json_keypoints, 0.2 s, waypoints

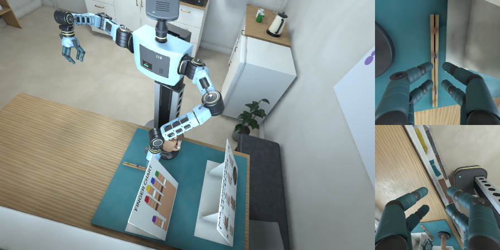R 283 -441 291, 17 13 -98, -98 15 -15, 31, tips 19 -24 131, 19 24 131, -19 23 131, -19 -24 131. L 533 269 86, 17 4 -98, 95 25 18, 15, tips 18 16 131, 19 -15 131, -19 -15 131, -19 15 131. Base. Camera 911 508 1051, -59 -17 -79, -45 88 15
{"right": {"points": [262.2, -456.6, 407.8, 308.0, -445.3, 294.6, 258.0, -437.6, 286.7], "thumb": [18.6, -23.8, 130.7], "index": [18.6, 23.6, 130.9], "middle": [-18.6, 23.5, 130.8], "ring": [-18.6, -23.5, 131.0]}, "left": {"points": [511.6, 264.1, 204.4, 549.2, 273.7, 89.5, 515.9, 265.1, 83.2], "thumb": [18.4, 15.7, 131.1], "index": [18.6, -15.5, 130.9], "middle": [-18.6, -15.4, 130.8], "ring": [-18.6, 15.1, 130.9]}, "base": [0.0, 0.0, 0.000]}

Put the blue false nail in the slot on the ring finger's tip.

{"right": {"points": [262.3, -457.0, 407.7, 308.3, -445.6, 294.4, 257.8, -437.9, 286.5], "thumb": [18.6, -24.5, 130.7], "index": [18.6, 23.8, 130.9], "middle": [-18.6, 23.8, 130.9], "ring": [-18.6, -23.6, 130.9]}, "left": {"points": [511.3, 267.9, 199.9, 549.6, 277.7, 85.3, 516.3, 269.1, 78.7], "index": [18.6, -15.5, 131.0], "middle": [-18.6, -14.6, 130.8]}}
